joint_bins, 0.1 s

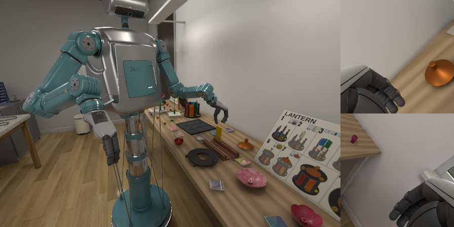R joints -4 41 4 121 25 -79 31, 399 -387 242, 0 0 -100, 97 -25 0, 30, tips 15 25 124, 21 69 125, 4 70 126. L joints 17 14 -19 92 -18 -93 73, 464 302 149, 0 0 -100, -52 -85 0, 33, tips 15 -22 124, 21 -70 126, 4 -70 125. Torso joints 509. Base. Camera 792 -584 499, -60 74 -31, 78 63 -3

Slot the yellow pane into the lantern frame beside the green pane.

128 128 128 128 128 128 128 79 128 128 128 128 128 128 128 128 128 128 128 128 128 128 128 128 72 128 135 130 128 124 130 128 126 129 128 128 128 128
